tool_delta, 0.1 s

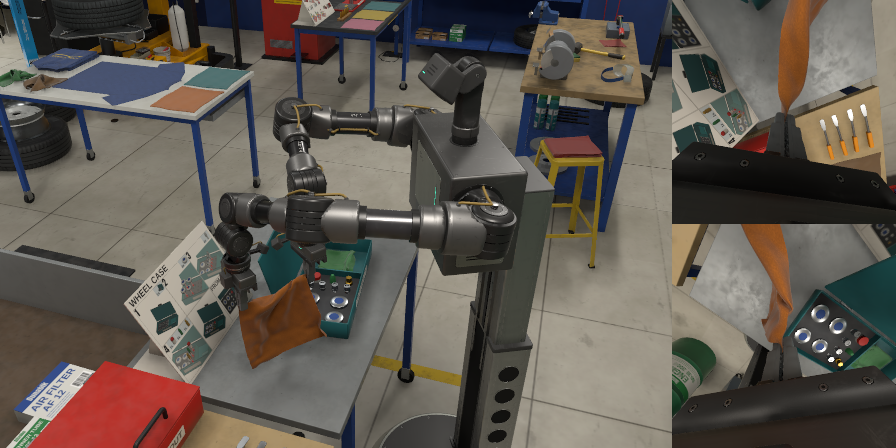R -89 1062 1378, 0 100 0, -56 1 83, 2. L -258 1061 1265, 0 100 0, 55 0 -83, 2. Base. Camera 2168, -1 54 84, 100 2 0

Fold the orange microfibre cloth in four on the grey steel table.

R500500500500500500501 L500500500500500500501 B500500500
